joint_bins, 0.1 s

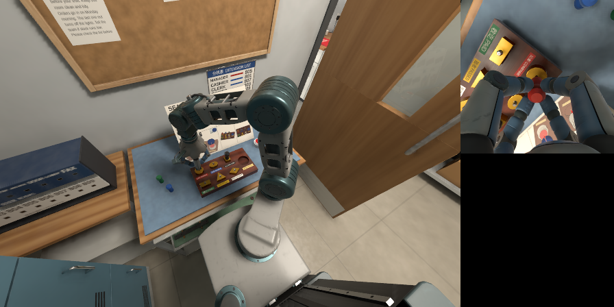R joints 51 -91 9 111 0 59 46, 429 93 116, 0 1 -100, 99 -10 0, 20, tips 0 -21 157, 20 0 156, 0 18 157, -19 0 157. Torso joints 529. Base. Head -26 52. Camera 7 130 694, 55 -27 -79, -44 -90 0

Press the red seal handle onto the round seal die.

128 128 128 128 128 128 128 9 128 128 128 128 128 128 128 128 128 128 128 128 128 128 128 128 128 128
